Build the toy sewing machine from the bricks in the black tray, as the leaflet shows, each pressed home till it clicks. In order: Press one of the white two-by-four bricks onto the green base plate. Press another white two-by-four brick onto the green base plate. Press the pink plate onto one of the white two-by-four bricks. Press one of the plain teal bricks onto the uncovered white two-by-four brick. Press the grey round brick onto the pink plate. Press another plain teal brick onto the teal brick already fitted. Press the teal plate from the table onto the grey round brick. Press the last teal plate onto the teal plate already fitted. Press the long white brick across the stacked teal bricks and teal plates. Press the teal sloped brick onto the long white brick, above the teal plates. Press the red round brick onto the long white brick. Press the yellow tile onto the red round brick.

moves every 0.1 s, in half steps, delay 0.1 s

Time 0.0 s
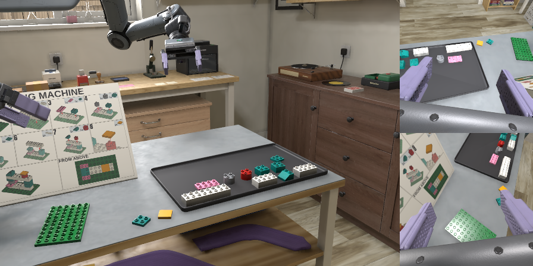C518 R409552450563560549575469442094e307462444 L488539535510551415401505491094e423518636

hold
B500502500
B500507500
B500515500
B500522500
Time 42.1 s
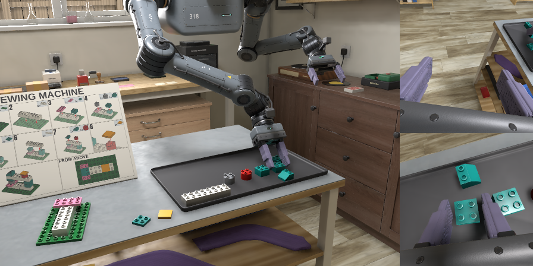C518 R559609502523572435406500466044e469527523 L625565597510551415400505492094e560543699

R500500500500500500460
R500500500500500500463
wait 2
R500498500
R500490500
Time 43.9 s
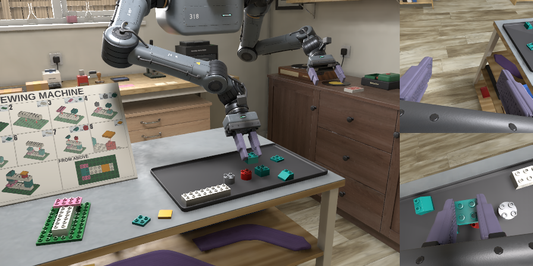C518 R534596488521572434405500470031e443518517 L625565597510551415400505492094e560543699

R408500449500504500500
R407500451
R407500451500504500500
R408500449
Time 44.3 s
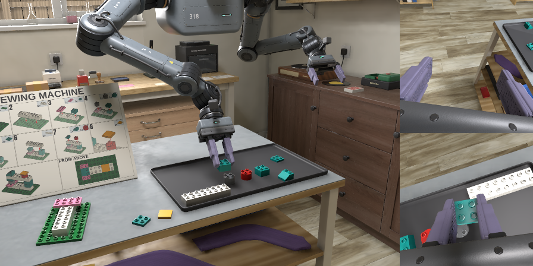C518 R513596477519572433404500472031e427509516 L625564597510551415400505492094e560543699

R408500449500504500500
R406500449500504500500e444468517
R408500449500504500500
R408500449
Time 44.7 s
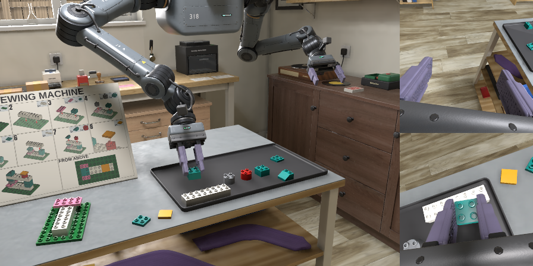C518 R493596465517572433403500475031e413502520 L625565597510551415400505492094e560543699

R407500451500504500500
R407500451
R408500449500504500500
R406500449500504500500
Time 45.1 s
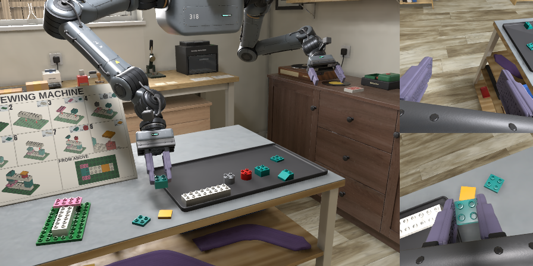C518 R473596454516572433403500477031e404498525 L625565597510551415400505492094e560543699

R409498451500504500500e478486514
R407500451500504500500e480486514
R408500449498504500500e486494511
R407504451e489496508
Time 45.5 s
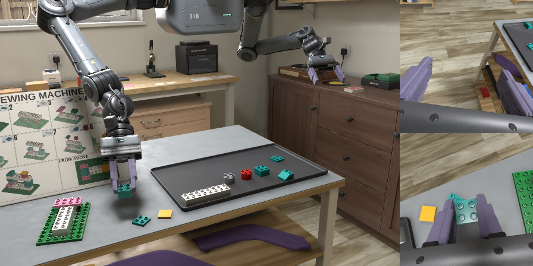C518 R453596443514572432402500480031e398495528 L625564597510551415400505492094e560543699

R409506453500504500500e498500500
R415508454
R426508457500504500500
R441510469
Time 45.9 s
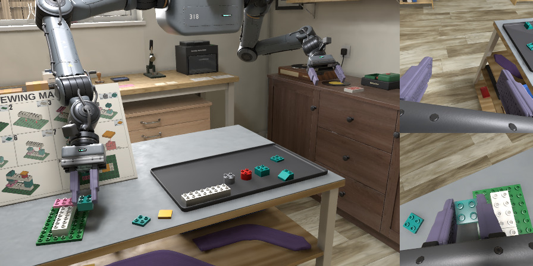C518 R433597432512572432402500483031e397495529 L625564597510551415400505492094e560543699

R455512476
R471510485
R484508491500502500500
R495508497
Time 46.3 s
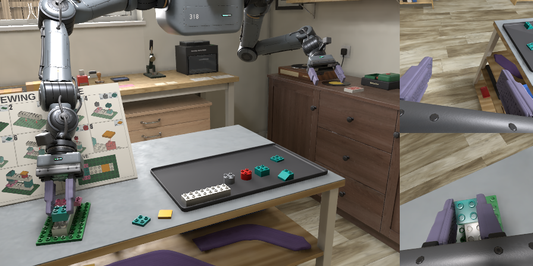C518 R422599426511572432401500484030e399498528 L625565597510551415400505492094e560543699

R502510500
R500510500
R498508500
hold
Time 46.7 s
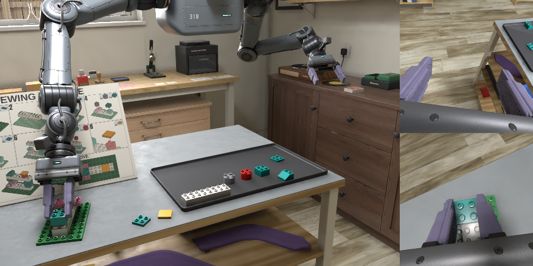C518 R422601426511572431401500485030e401499527 L625565597510551415400505492094e560543699

R500502500
hold
hold
R500498502
hold
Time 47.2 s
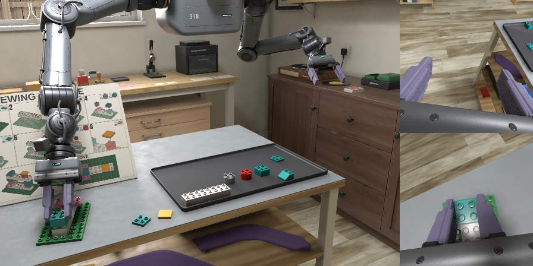C518 R422602426511572431401500485030e401500527 L625565597510551415400505492094e560543699

R500500502
R500502500500498500500
R500504500
R500508502
